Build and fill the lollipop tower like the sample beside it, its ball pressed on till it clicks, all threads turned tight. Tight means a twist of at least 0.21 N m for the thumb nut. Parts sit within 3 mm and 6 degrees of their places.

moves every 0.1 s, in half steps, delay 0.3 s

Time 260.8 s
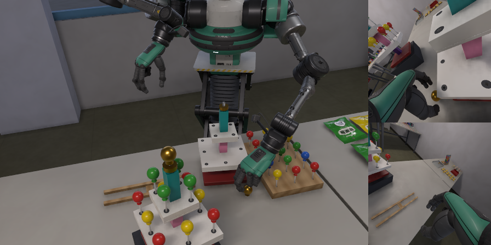C534 R464610468504600494415500448045t515517625i523577625m507577625r490541566l478539559e427550547 L539677420500600499587501550050t515486624i523421626m506422625r490460566l478461559e606618500

L500508500t499496500i500506500m500505500
Lt499496500i500506500m500505500
L500498500t500496500i500506500m500505500
Lt500496500i500506500m500505500
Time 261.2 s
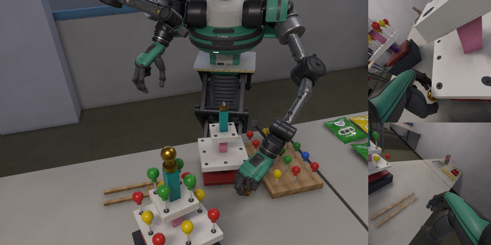C534 R464610468504600494415500448045t515517625i523577625m507577625r490541566l478539559e427550547 L538681420500600499587501550038t516481624i523428626m506428625r490460566l478461559e604620500

Lt500495500i500506500m500505500
Lt500495500i500506500m500505500
Lt500501500i500501499m500505500
L500496500t501494499i500504499m500501499
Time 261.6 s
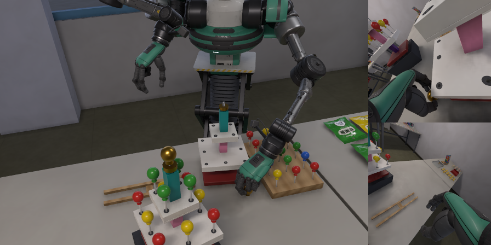C534 R464610468504600494415500448045t515517625i523577625m507577625r490541566l478539559e427550547 L538681420499600499587501550026t515476624i523435626m506434625r490460566l478461559e604620500

L500478500t501487497i499506498m500503498r500500497l501499498
L499452502t501485496i499506498e521480493
L497426508m500505498r500500497l501500497
L492406514t501487497i499508498m500507498r500500497l501500498
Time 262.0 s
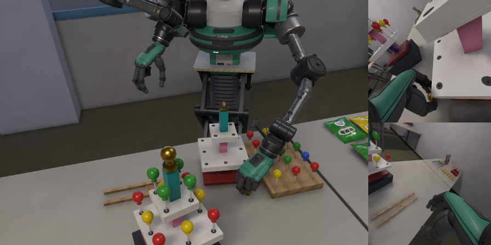C534 R464610468504600494415500448045t515517625i523577625m507577625r490541566l478539559e427550547 L538680420500600499587501550024t515476625i524438626m506436625r490460566l478461559e604620500

L486400524t501486497i499509498l500500498
L479398532m500508497r500500497l500500498
L477400535t501485496m500507497l500500498
L477398535r500499497l500499498
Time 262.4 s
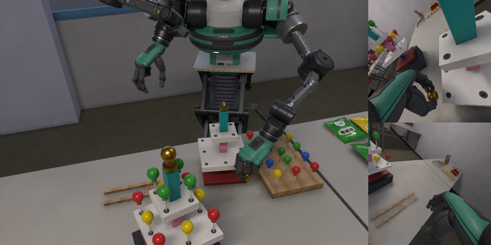C534 R464610468504600494415500448045t515517625i523577625m507577625r490541566l478539559e427550547 L537663422499600499587501550022t515474624i524438626m506436625r490460562l479460556e609615499

L479400537e509464489
L476400537r500499498l500499498
L477400535
L477402535
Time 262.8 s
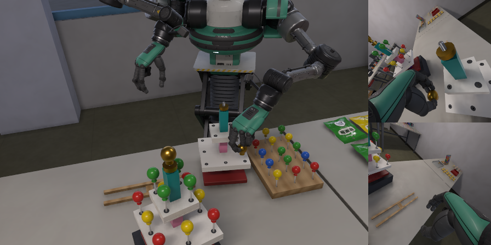C534 R464610468504600494415500448045t515517625i523577625m507577625r490541566l478539559e427550547 L533644429499600499587501550022t515474624i524438626m506437625r490460559l479460554e614609498

L477402535t502485496r500499499l500499499
L478408534
L483428528
L488448518r499499499
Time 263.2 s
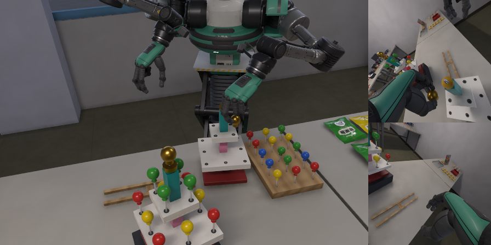C534 R464610468504600494415500448045t515517625i523577625m507577625r490541566l478539559e427550547 L527619438499600499587501550022t515474624i524438626m506437625r490459557l478459552e613601495

L495472509
L499492502
hold
hold
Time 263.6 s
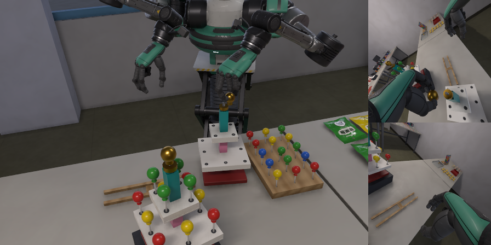C534 R464610468504600494415500448045t515517625i523577625m507577625r490541566l478539559e427550547 L524605443499600499587501550022t515474624i524438626m506437625r490458556l478458551e610595493

L492500519500502497500
L485500534498502493500
L484506533498502493500e498494499
L487514526499500494500
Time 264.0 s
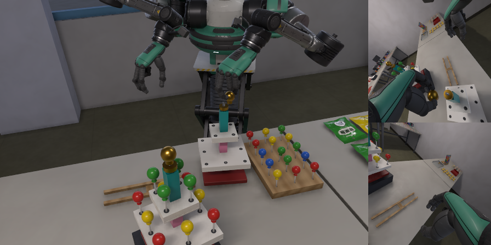C534 R464610468504600494415500448045t515517625i523577625m507577625r490541566l478539559e427550547 L524605443500600499587501550022t515474624i524438626m506437625r490458556l478458551e610595492

L494520513500500497500
L499522504
L500514500
hold
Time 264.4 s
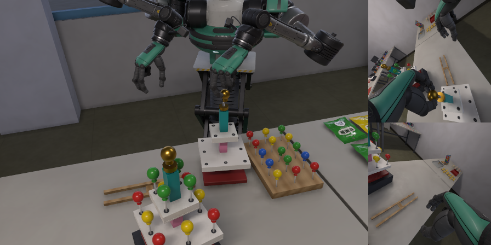C534 R464610468504600494415500448045t515517625i523577625m507577625r490541566l478539559e427550547 L521607449504600498587497549022t515474624i524438626m506437625r490458556l478458551e609594492

hold
hold
L501502498
L501494498
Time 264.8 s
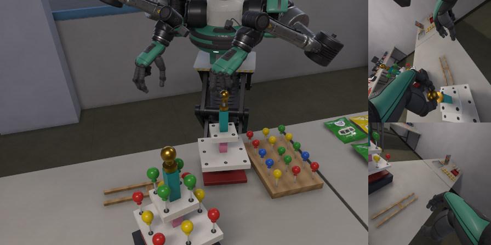C534 R464610468504600494415500448045t515517625i523577625m507577625r490541566l478539559e427550547 L520608450504600497587498549022t515475624i524439626m506437625r490458556l478458551e610595493

L501488498
L500482500
hold
hold
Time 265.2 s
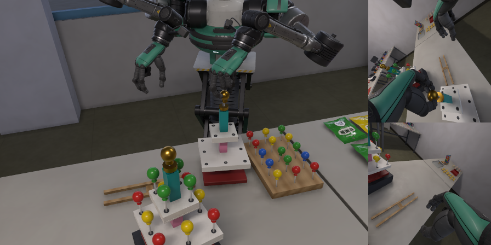C534 R464610468504600494415500448045t515517625i523577625m507577625r490541566l478539559e427550547 L520607450504600498587497548022t515475624i524439626m506437625r490458556l478458551e610595492

L500498500
hold
L500500500
L500506500501500498500
L500514500501498498500
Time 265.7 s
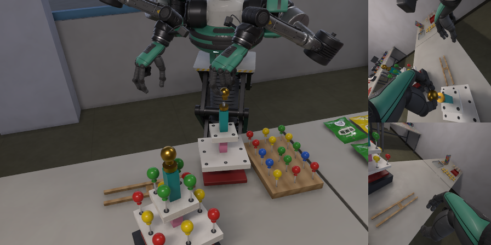C534 R464610468504600494415500448045t515517625i523577625m507577625r490541566l478539559e427550547 L520606450504600498587497548022t515475624i524439626m506437625r490458556l478458551e609594492

L500518500
L500516500
L500510500
hold
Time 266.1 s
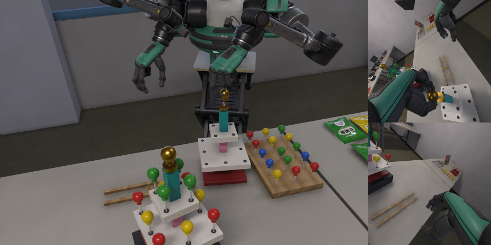C534 R464610468504600494415500448045t515517625i523577625m507577625r490541566l478539559e427550547 L520607450505600499587496549022t515475624i524439626m506437625r490458556l478458551e609594492

L501510498
hold
L501508498
L501502498
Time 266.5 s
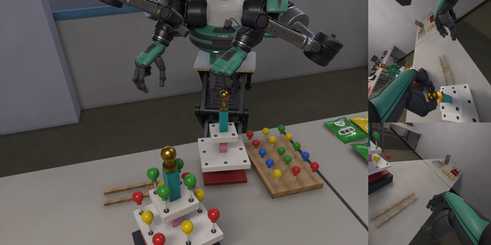C534 R464610468504600494415500448045t515517625i523577625m507577625r490541566l478539559e427550547 L520608450504600498587497549022t515475624i524439626m506437625r490458556l478458551e609595492

L500492500
L500486500
L500482500
hold
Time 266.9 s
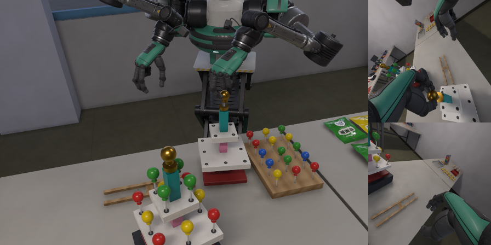C534 R464610468504600494415500448045t515517625i523577625m507577625r490541566l478539559e427550547 L520608450505600498587497549022t515475624i524439626m506437625r490458556l478458551e609595492

hold
L500498500
hold
hold
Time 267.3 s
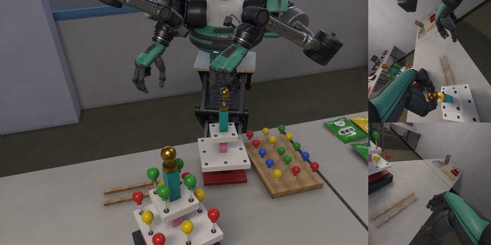C534 R464610468504600494415500448045t515517625i523577625m507577625r490541566l478539559e427550547 L520605450505600499587496549022t515475624i524439626m506437625r490458556l478458551e608594492

L498504499501496498500
L500508497501490498500
L500516497
L500522500
L499516502
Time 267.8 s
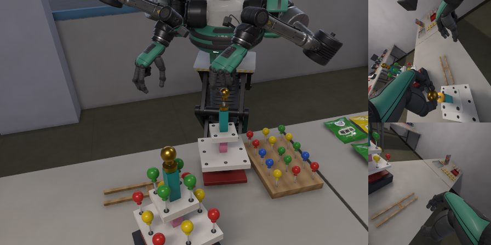C534 R464610468504600494415500448045t515517625i523577625m507577625r490541566l478539559e427550547 L520606449505600499586496551022t515475624i524439626m506437625r490458556l478458551e608594492

hold
L500510500
hold
L500508500
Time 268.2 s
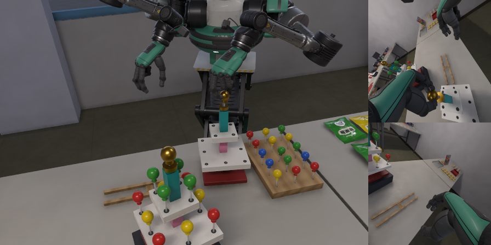C534 R464610468504600494415500448045t515517625i523577625m507577625r490541566l478539559e427550547 L520608449505600499585496553022t515475624i524439626m506437625r490458556l478458551e608595492

L500500500
L500492500
L500486500
L502482501t502484496i498509497m500506498r500499500
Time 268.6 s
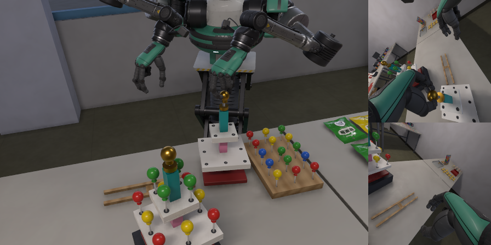C534 R464610468504600494415500448045t515517625i523577625m507577625r490541566l478539559e427550547 L520608449505600499585496553022t515475624i524439626m506437625r490458556l478458551e608595492

L500488503
hold
hold
hold
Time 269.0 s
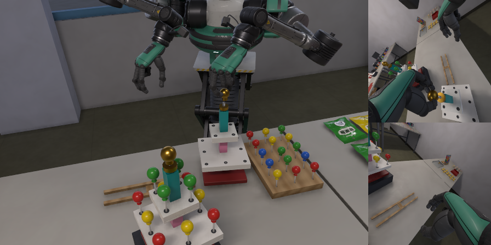C534 R464610468504600494415500448045t515517625i523577625m507577625r490541566l478539559e427550547 L520605449506600500585496553022t515475624i524439626m506437625r490457556l478458551e608594492

L502498501500506500500
L502500504499512502500
L502506504499512502500
L500512503500510500500
L499518502500506500500
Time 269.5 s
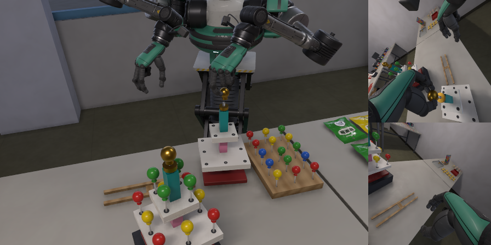C534 R464610468504600494415500448045t515517625i523577625m507577625r490541566l478539559e427550547 L520605450506600499586495551022t515475624i524439626m506437625r490457556l478458551e608593492

L499520502
L502514501
hold
hold
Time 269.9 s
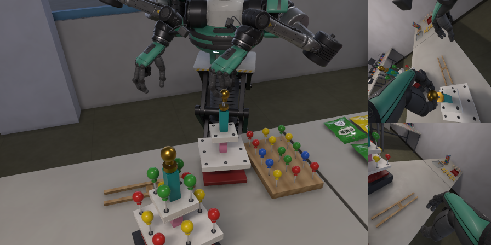C534 R464610468504600494415500448045t515517625i523577625m507577625r490541566l478539559e427550547 L520608450505600499589496545022t515475624i524439626m506437625r490457556l478458551e609595492

hold
L501502498
L500492500
L500486500
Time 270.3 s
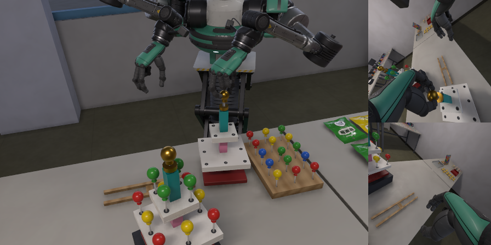C534 R464610468504600494415500448045t515517625i523577625m507577625r490541566l478539559e427550547 L520608450504600498589497545022t515475624i524439626m506437625r490457556l478458551e609596492

L500482500
L502488501
hold
hold
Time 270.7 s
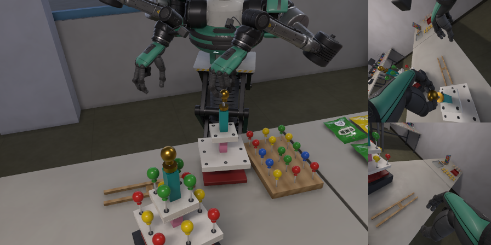C534 R464610468504600494415500448045t515517625i523577625m507577625r490541566l478539559e427550547 L520607450505600498589496545022t515475624i524439626m506437625r490457556l478458551e608595492

hold
L500508497502502501500
L502514497
L501518498e509502502
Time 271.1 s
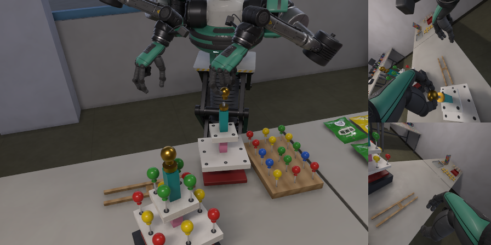C534 R464610468504600494415500448045t515517625i523577625m507577625r490541566l478539559e427550547 L520605450505600498589496545022t515475624i524439626m506437625r490457556l478458551e608594492

L500516500
L502510501
hold
hold
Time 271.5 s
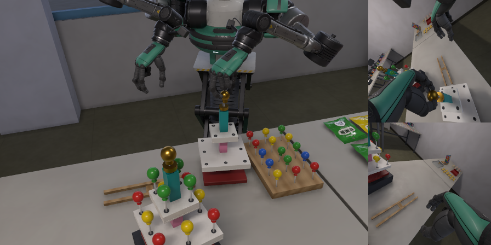C534 R464610468504600494415500448045t515517625i523577625m507577625r490541566l478539559e427550547 L521608450504600499590497544022t515475624i524439626m506437625r490457556l478458551e609595492

L501502498
L500494500
L500486500
L500482500
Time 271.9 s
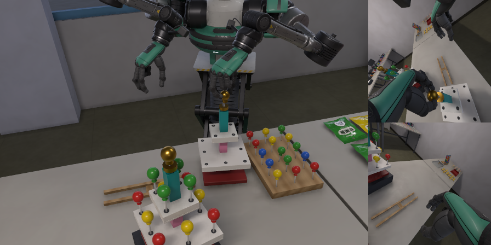C534 R464610468504600494415500448045t515517625i523577625m507577625r490541566l478539559e427550547 L521608450504600499590497544022t515475624i524439626m506437625r490457556l478458551e610595492

L500488500
hold
hold
L500498500
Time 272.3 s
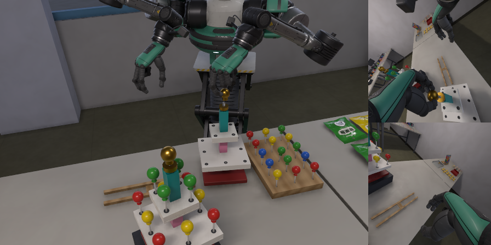C534 R464610468504600494415500448045t515517625i523577625m507577625r490541566l478539559e427550547 L521606450504600499590497544022t515475624i524439626m506437625r490457556l478458551e609594492

hold
L499498502502494501500
L496500502502488501500
L496506502502486501500
L497510500502488501500
L498516499
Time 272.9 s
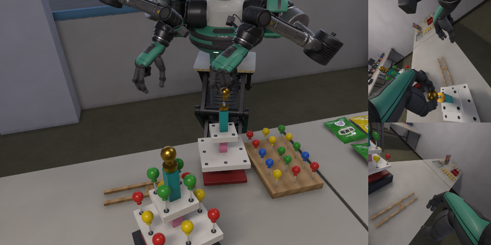C534 R464610468504600494415500448045t515517625i523577625m507577625r490541566l478539559e427550547 L521605450504600499589497545022t515475624i524439626m506437625r490457556l478458551e609594492

L500520500500498500500
L502514501
hold
hold
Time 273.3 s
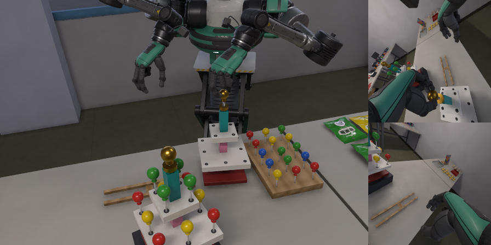C534 R464610468504600494415500448045t515517625i523577625m507577625r490541566l478539559e427550547 L520607450503600501585497553022t515475624i524439626m506437625r490457556l478458551e609595492

L500500500t502480495i498510497m499508497
Lt503469489i497515494m499513494r500500501
L500502500t504463485i497519492m499516492
L500502500t504463485i497520492m499517492r500500499
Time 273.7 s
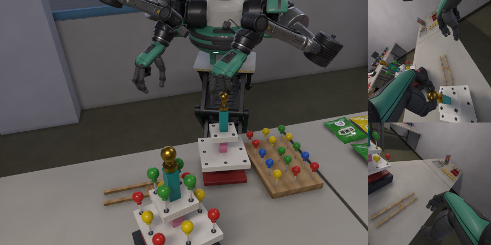C534 R464610468504600494415500448045t515517625i523577625m507577625r490541566l478539559e427550547 L520609450503600501585497553022t515475624i524439626m506437625r490457556l478458551e609596492

L500506500r500500499
L500510500
L500516500
L500522500
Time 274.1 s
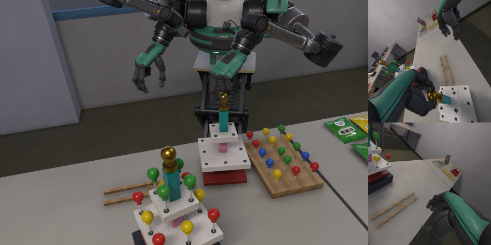C534 R464610468504600494415500448045t515517625i523577625m507577625r490541566l478539559e427550547 L520610450503600501585497553020t515473624i525440625m505437625r490457557l478458551e609596492

L500526500
L500530500
L501534498
L501536498
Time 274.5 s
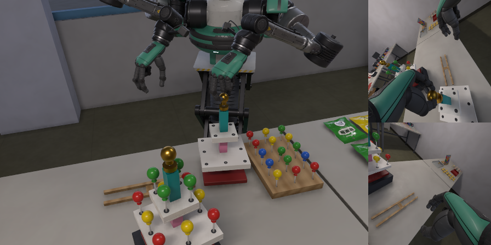C534 R464610468504600494415500448045t515517625i523577625m507577625r490541566l478539559e427550547 L520610450502600500585498553020t515474624i525441625m504438625r490457556l478458551e610596493

hold
hold
L500524497
L500512497
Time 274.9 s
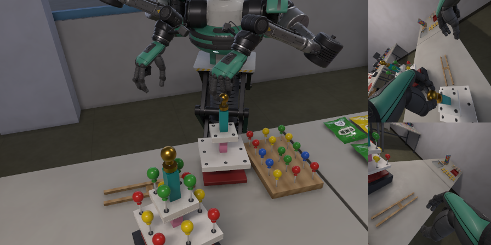C534 R464610468504600493415500448045t515517625i523577625m507577625r490541566l478539559e427550547 L520610450502600499585499553020t515474624i525441625m504438624r490457556l478458551e610597493

L501504498
L501496498
L500492500
L500490500
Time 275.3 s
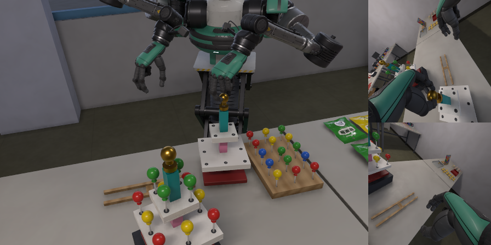C534 R464610468504600494415500448045t515517625i523577625m507577625r490541566l478539559e427550547 L520610450503600500585497553020t515474624i525441625m504438625r490457556l478458551e609596493

hold
hold
Lt502480494i498509497m501509496
L500492500498498499500t499500500i500501500m500501500
Lt500501500i500499500m500499500
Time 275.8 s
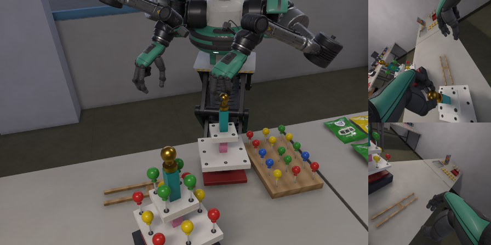C534 R464610468504600494415500448045t515517625i523577625m507577625r490541566l478539559e427550547 L520610450503600501585497553019t515474624i525441625m504438625r490457556l478458551e609596492

L501492498500500500500t500501500i500498500m499498500
L510492485t500502500i500497500m500497500
L521484468t500504500i500493500m500495500r500501502l500501501
L535478449502500501500t500507500i499488500m501490500r500503503l501502503
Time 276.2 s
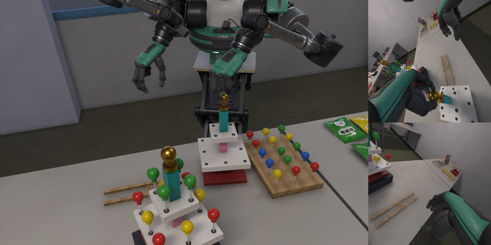C534 R464610468504600494415500448045t515517625i523577625m507577625r490541566l478539559e427550547 L520609450503600500584497554021t515475625i525440626m504438625r490457556l478458551e609596492

L549484439502498504500t500505500i499489500m501491500r500502506l501502506
L556516445503494510500t500502500m502495500r500501505l500500504
L561552459503490515500m501498500r500501504l500500502
L562574467505488519500r500501503l500500502
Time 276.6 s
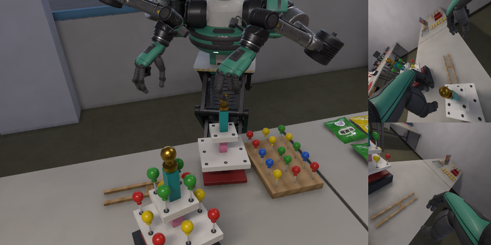C534 R464610468504600494415500448045t515517625i523577625m507577625r490541566l478539559e427550547 L526605441502600501584498554036t515480625i525430626m505429625r490459559l478460553e609594492

L560580473504488521500r500500502e558542536
L557582476504490521500r500500502
L557580476504490521500l501500501
L557580476502490520500r500500501
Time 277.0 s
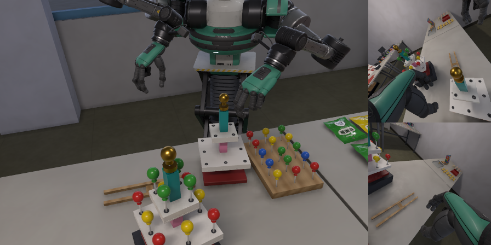C534 R464610468504600494415500448045t515517625i523577625m507577625r490541566l478539559e427550547 L538616432490599504580506560041t515481625i524425625m506426625r490460564l478460557e618600496

L557582476502490520500
L557582476502490520500l500501501
L554580477502490520500
L545576482500492516500
